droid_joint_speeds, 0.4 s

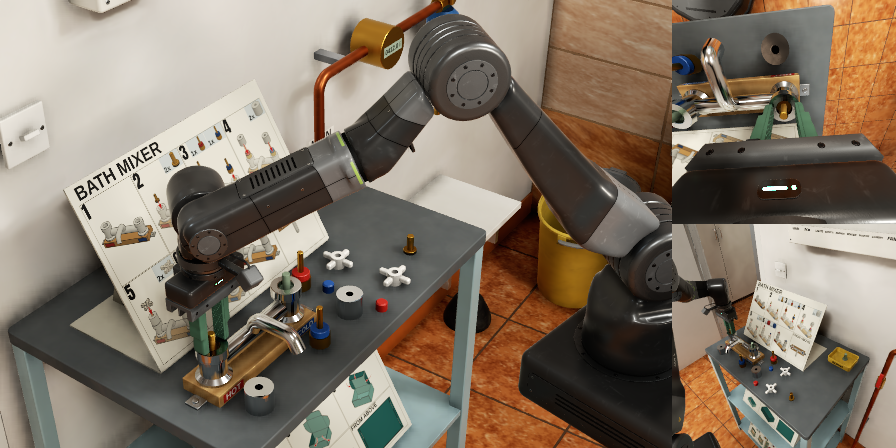R joints -59 51 61 0 68 49, 432 497 93, 0 0 -100, -18 98 0, 30. Torso joints 470. Base. Camera -501 1161 1046, 59 -58 -56, -70 -72 0

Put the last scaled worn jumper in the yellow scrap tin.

[0.00, -0.05, -0.02, 0.00, 0.07, 0.00, 0.72, 0.000, 0.000, 0.000, 0.000]
